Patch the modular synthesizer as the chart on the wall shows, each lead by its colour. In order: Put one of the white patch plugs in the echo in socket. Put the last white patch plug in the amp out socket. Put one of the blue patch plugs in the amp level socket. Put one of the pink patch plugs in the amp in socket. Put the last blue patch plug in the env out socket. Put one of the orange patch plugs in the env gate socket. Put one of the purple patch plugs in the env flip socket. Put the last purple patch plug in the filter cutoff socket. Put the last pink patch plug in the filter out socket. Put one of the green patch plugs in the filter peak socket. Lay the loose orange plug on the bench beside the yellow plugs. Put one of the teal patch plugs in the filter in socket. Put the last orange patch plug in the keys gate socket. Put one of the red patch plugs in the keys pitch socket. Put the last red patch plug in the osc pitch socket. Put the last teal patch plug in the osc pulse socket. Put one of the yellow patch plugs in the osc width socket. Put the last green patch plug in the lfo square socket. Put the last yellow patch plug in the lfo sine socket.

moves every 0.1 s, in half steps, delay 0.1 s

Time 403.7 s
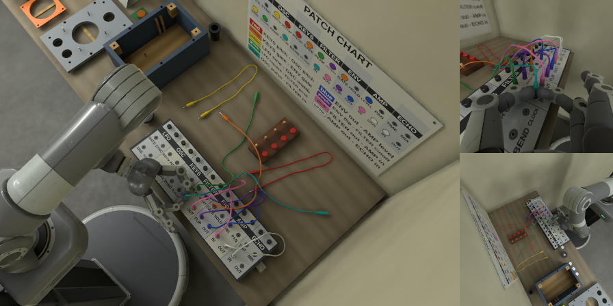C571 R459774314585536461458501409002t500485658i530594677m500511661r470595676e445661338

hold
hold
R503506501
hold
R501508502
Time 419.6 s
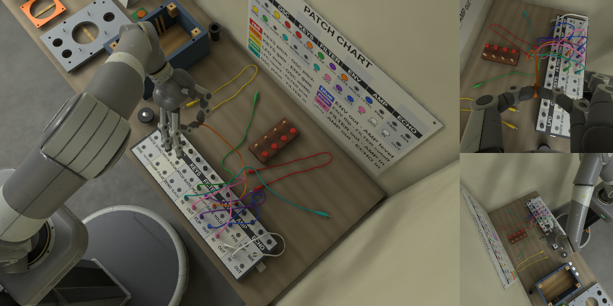C571 R470742359543582462435499424003t500485658i530602673m500511661r470602673e440626306

R468560399465508467500t500516489i500499501m500475482r500499501e491544592
R479566425468502463500e494570614
R486566449473496465500t500517489i500498501m500474481r500498501e492584615
R494564470479492474500e497586594
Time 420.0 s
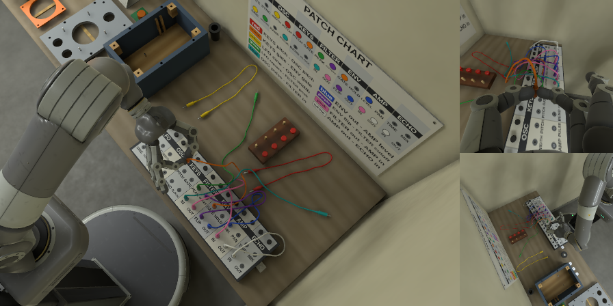C571 R462752333562552441432499427003t500485658i530601673m500511661r470601674e436633325

R502558484487494484500t500518488i500497501m500473480r500497501
R504548490t500516489i500497501m500474482r500497501
R502532495t500518488i500497501m500472480r500497501
Rt500519487i500498501m500471478r500498501
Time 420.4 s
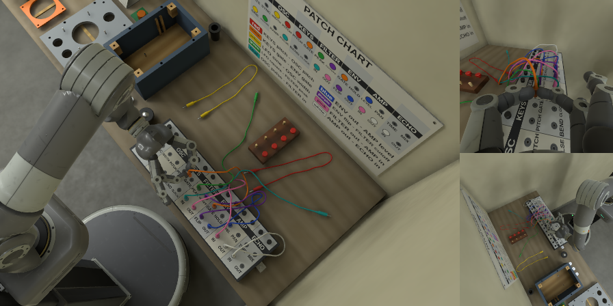C571 R462764329571536439435501424003t500485658i530597675m500511661r470597675e436648340

R499502498t500517488i500498501m500472480r500498501
Rt500514490i500496502m500477484r500495502
Rt500511493i500494503m500482489r500493503
R498508501t500509494i500496502m500485491r500496502
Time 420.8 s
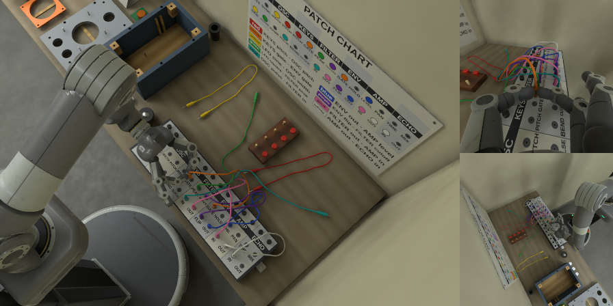C571 R462766328571536439435501424003t500485658i530594676m500511661r470594676e436649341

R496520501i500499500r500501500e507522508
R497524503498498501500i500502499
R501520502
R501514497i500503499r500502499
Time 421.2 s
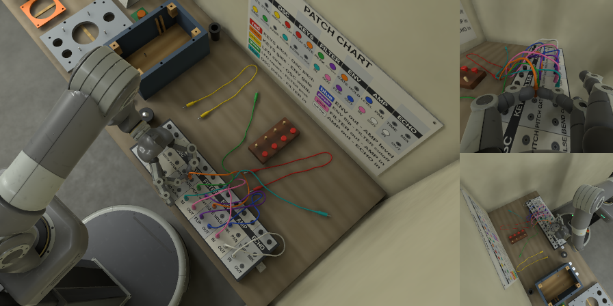C571 R461769329571536439435500424003t500485658i530591677m500511661r470592677e437653342

R503512497t500510494m500483490
R504510499t500512492m500481487r500501500
R502506499t500509494i500500501m500485491r500499500
R500506500t500511493i500501500m500482489r500499501
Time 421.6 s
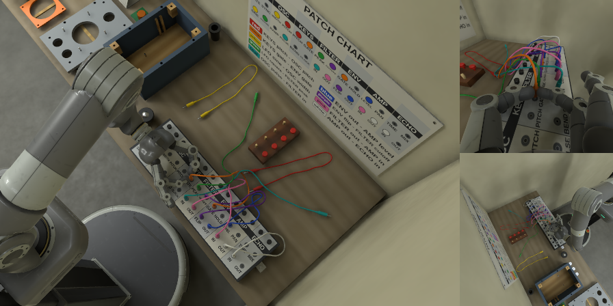C571 R462772328571536439435500424003t500485658i530594677m500511661r470595676e437655343

R500506500t500513491m500479486
R500506500t500514490m500477484
R500506500t500516489m500474482
R500508500t500518488m500472479r500498500
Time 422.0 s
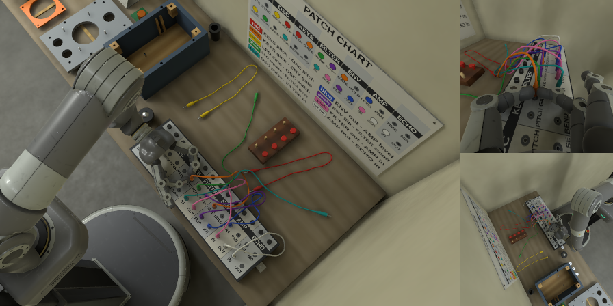C571 R462773328571536440435500424003t500485658i530595677m500511661r470597676e438656343

R500508500t500519487m500471478
R500510500
R500510500
hold
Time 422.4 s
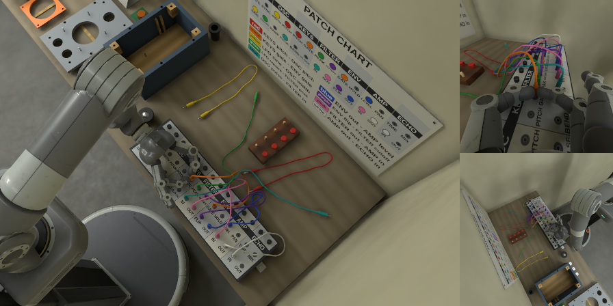C571 R462773328571536440435499424003t500485658i530595677m500511661r470596675e438657344

hold
R500508500
R500510500
hold
R500512500
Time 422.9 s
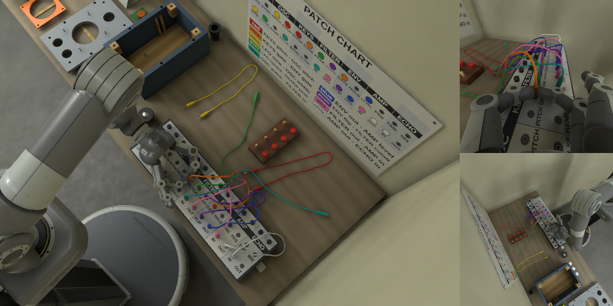C571 R462774328571536440436499423003t500485658i530595677m500511661r470597675e438657344

hold
R499508498
R499508498
hold
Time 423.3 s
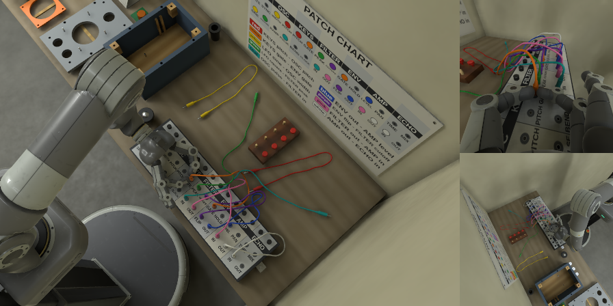C571 R462775328571537440436498423003t500485659i530595677m500511661r470598674e438657344

R502508499
hold
hold
R500500500500500500500
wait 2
